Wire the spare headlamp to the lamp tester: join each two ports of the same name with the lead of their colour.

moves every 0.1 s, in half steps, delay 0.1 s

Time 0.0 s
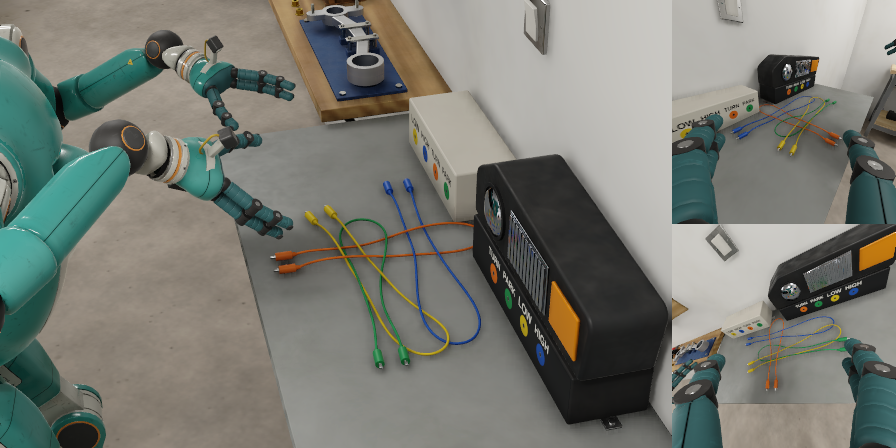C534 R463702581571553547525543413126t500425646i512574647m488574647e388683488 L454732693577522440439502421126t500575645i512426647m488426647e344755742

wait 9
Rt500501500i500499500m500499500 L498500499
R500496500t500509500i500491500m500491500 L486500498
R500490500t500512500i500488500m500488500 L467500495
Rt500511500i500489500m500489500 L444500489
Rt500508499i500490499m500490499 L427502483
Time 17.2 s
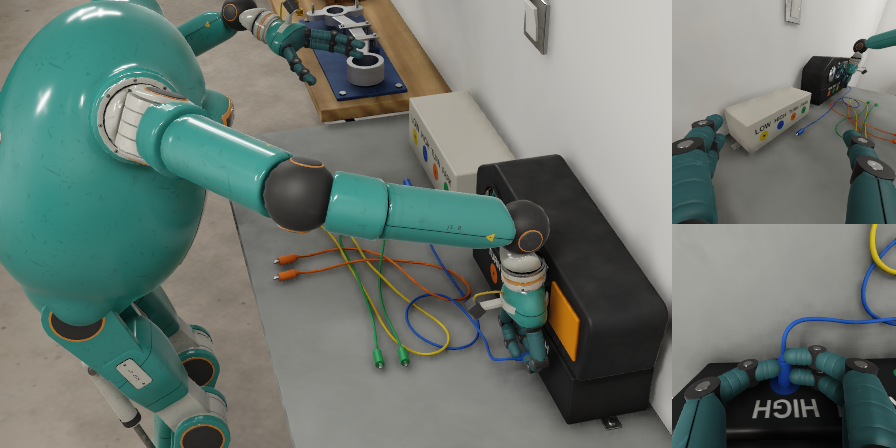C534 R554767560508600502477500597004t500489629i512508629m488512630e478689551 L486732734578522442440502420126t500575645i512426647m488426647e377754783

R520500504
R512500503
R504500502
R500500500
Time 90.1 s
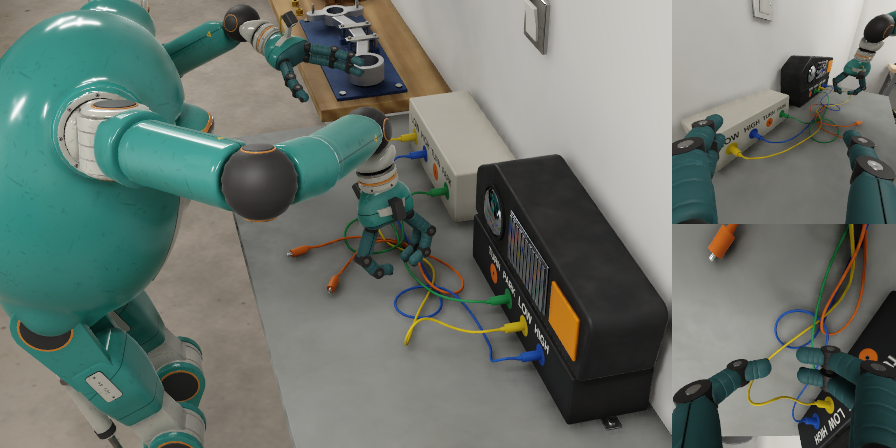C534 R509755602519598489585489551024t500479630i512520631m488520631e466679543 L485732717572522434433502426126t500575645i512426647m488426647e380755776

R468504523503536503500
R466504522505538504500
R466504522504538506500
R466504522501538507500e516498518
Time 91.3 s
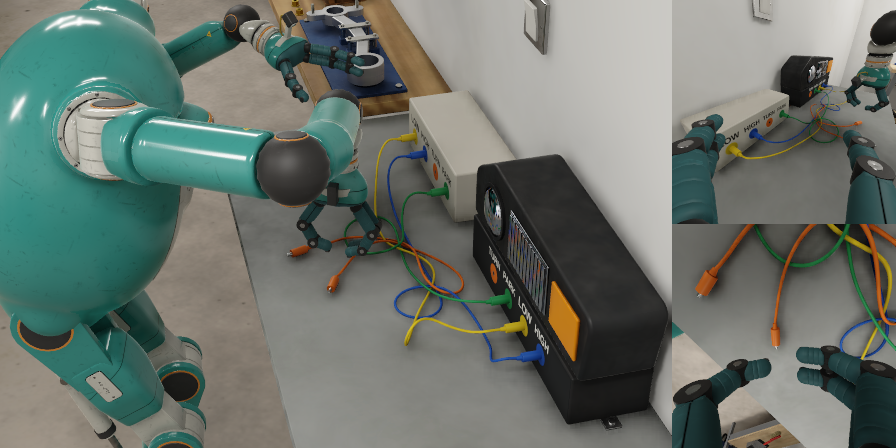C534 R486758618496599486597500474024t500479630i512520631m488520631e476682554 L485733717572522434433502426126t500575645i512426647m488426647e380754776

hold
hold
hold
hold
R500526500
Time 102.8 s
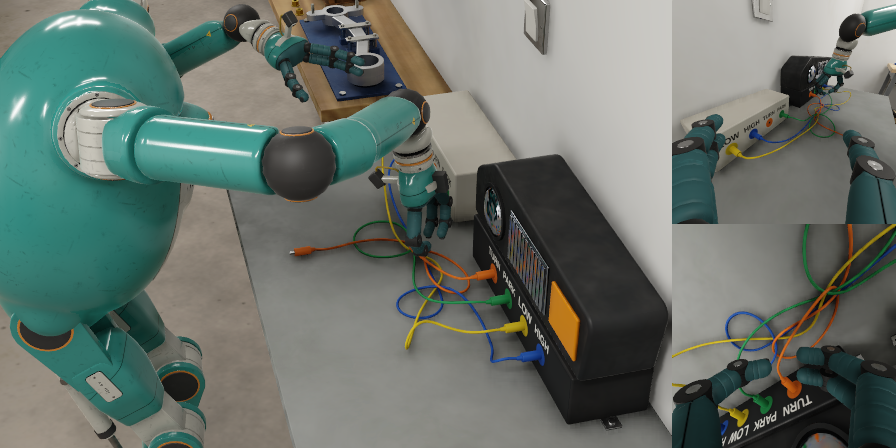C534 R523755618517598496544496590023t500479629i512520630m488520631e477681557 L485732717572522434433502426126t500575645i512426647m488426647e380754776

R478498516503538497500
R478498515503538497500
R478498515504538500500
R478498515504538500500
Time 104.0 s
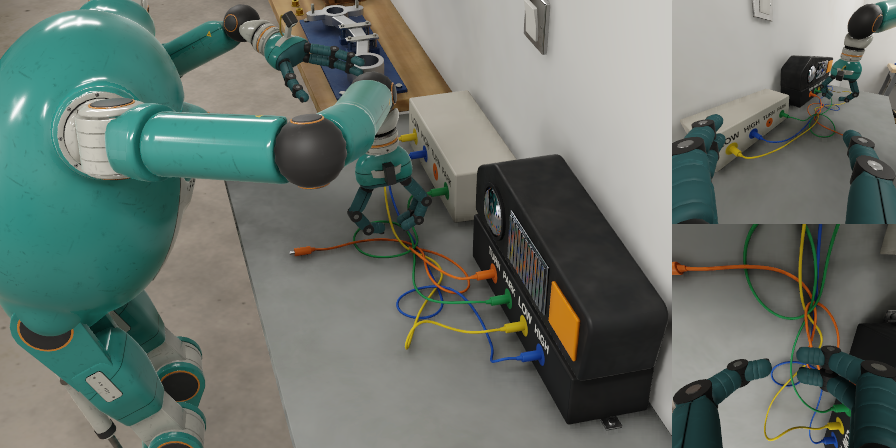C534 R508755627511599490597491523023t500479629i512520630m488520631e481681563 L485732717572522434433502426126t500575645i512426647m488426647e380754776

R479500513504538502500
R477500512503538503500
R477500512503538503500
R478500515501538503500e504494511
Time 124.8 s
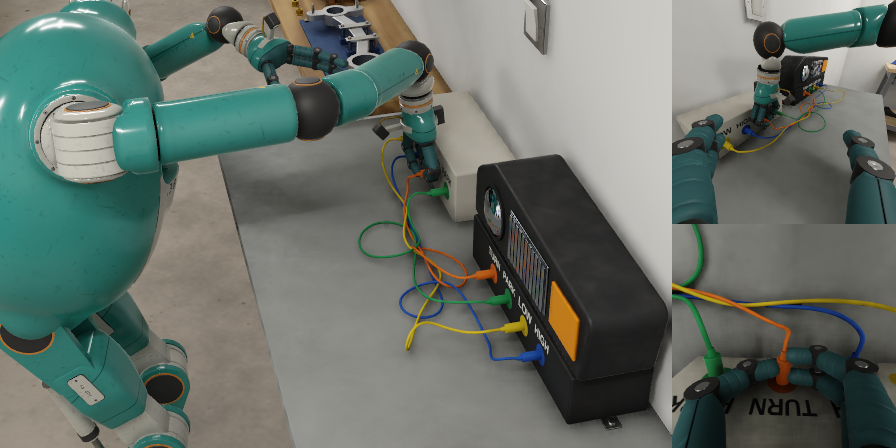C534 R526767689510599503469500595005t500488629i512509631m488510631e479698626 L477732715572522434433502426126t500575645i512426647m488426647e373754774

R504500500
R500500500
R498500499
hold
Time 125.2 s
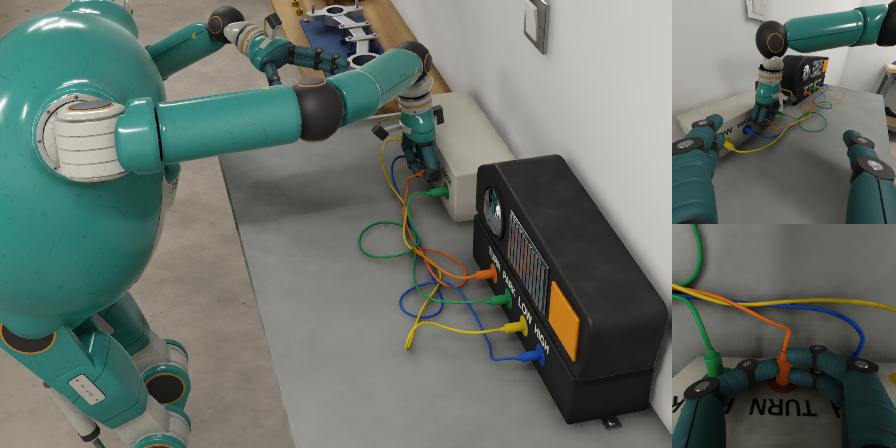C534 R526767689511599503470500595005t500488629i512509631m488510631e480698624 L478732716572522434433502426126t500575645i512426647m488426647e373754774

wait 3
R497500501
R496500500
hold
hold
Rt500524481i500479485m500478485
Rt500518487i500485490m500484490
Rt500504496i500498496m500497496
Rt500494501i500508499m500507499
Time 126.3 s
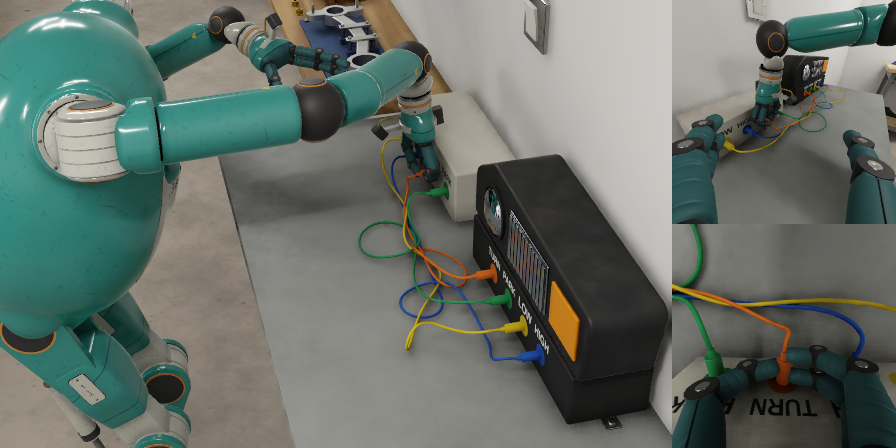C534 R526767689512599503470500595005t500488629i512509631m488510631e480698624 L478733716572522434433502426126t500575645i512426647m488426647e373754774

Rt500492502i500509500m500509500
Rt500492502i500510501m500509501
Rt500495500i500505501m500505501
Rt500499499i500501500m500501500
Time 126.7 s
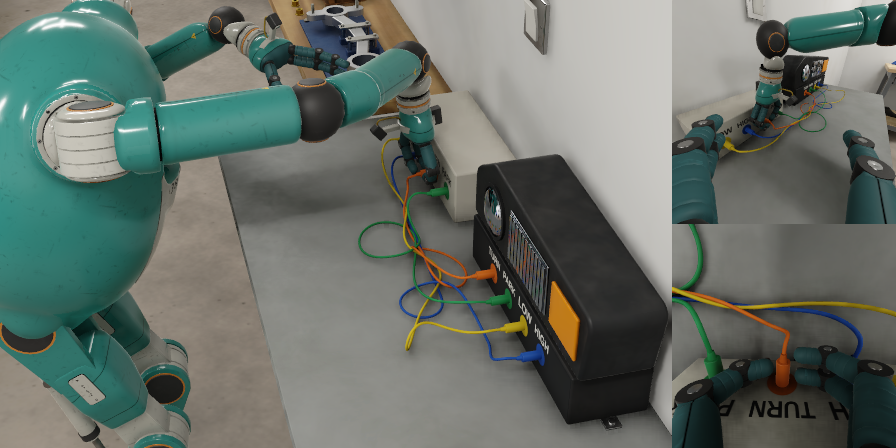C534 R525767689511599503470500595021t500480630i512519631m488519630e480698623 L477733715572522434433502426126t500575645i512426647m488426647e373754774

hold
Rt500501500m500499500
R498498499
R491486496
R481470494501500498500
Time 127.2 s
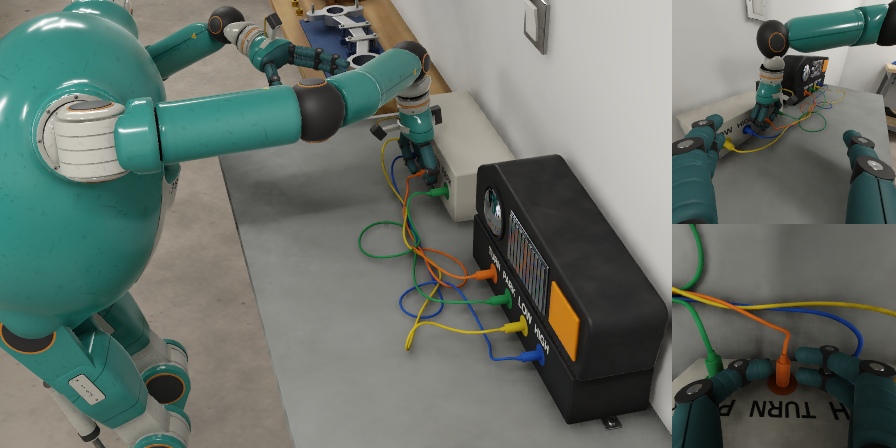C534 R525767688511599503470500595021t500480630i512519631m488519630e480698623 L478733716572522434433502426126t500575645i512426647m488426647e373754774

R463450486502502495500e512452453
R444436478503504488500
R437434470505506478500
R431442468508506473500t500497500i500503500m500503500
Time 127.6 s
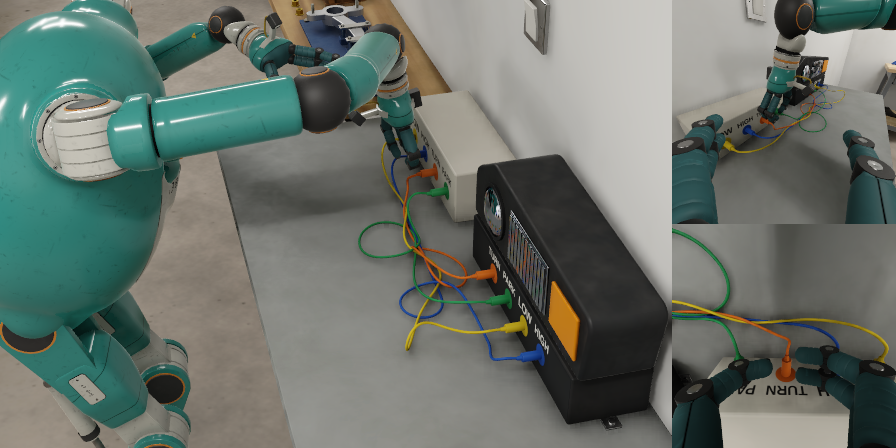C534 R516755685519598505472501596021t500480630i512519631m488519630e483688613 L478732715572522434433502426126t500575645i512426647m488426647e373754774

R427444466508508471500t500489500i500511500m500511500
R426446464508508471500t500488500i500512500m500512500
R441458470505506478500
R460472481503504488500
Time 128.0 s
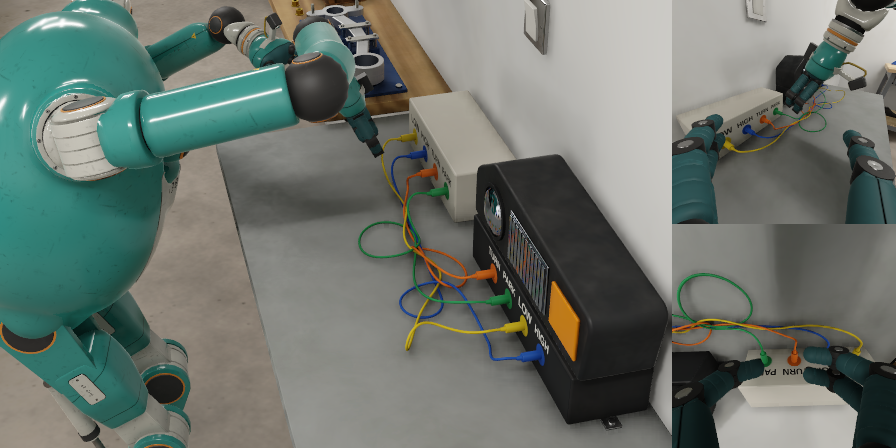C534 R501743677541591510477500597041t500470630i512528631m488528631e482676599 L477732715572522434433502426126t500575645i512426647m488426647e373754774

R480486491502502496500
hold
hold
hold
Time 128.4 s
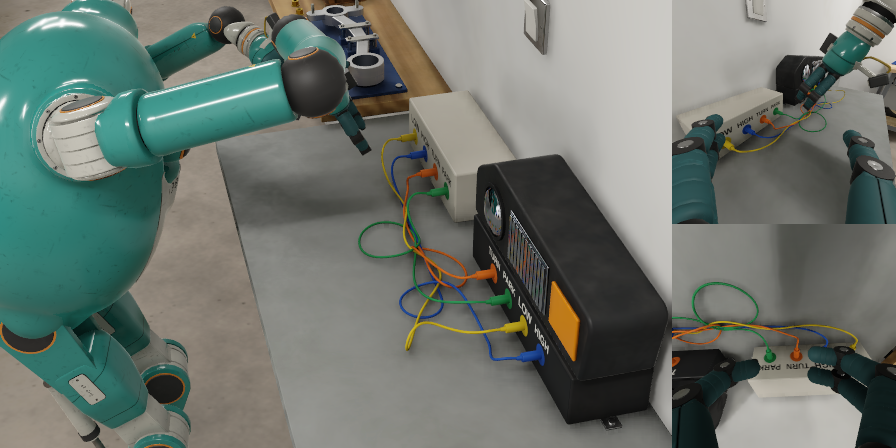C534 R497740675544589510479500598046t500468630i512531631m488531631e481673596 L478733715572522434433502426126t500575645i512426647m488426647e373754774

hold
hold
hold
hold
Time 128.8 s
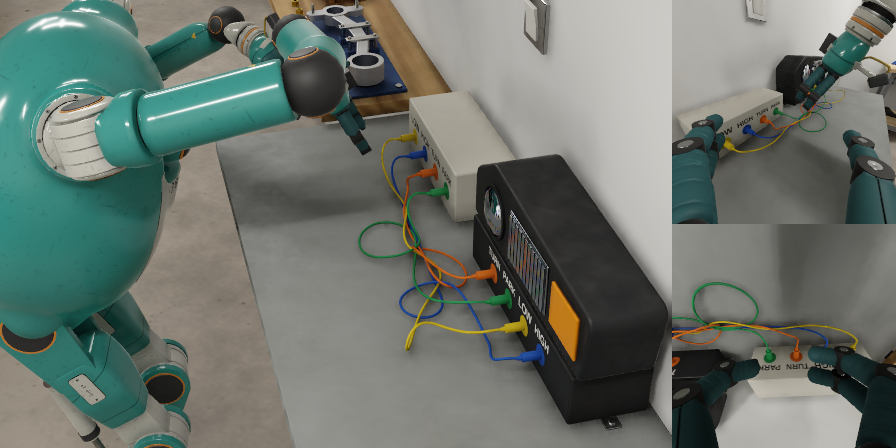C534 R497740675544589510479500598046t500468630i512531631m488531631e481673596 L478732715572522434433502426126t500575645i512426647m488426647e373754774

hold
hold
hold
hold
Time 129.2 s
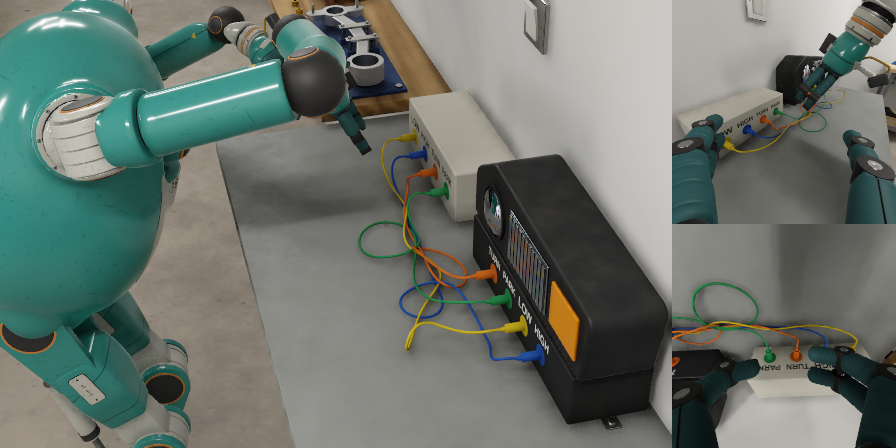C534 R497740675544589510479500598046t500468630i512531631m488531631e481673596 L478732715572522434433502426126t500575645i512426647m488426647e373754774

done
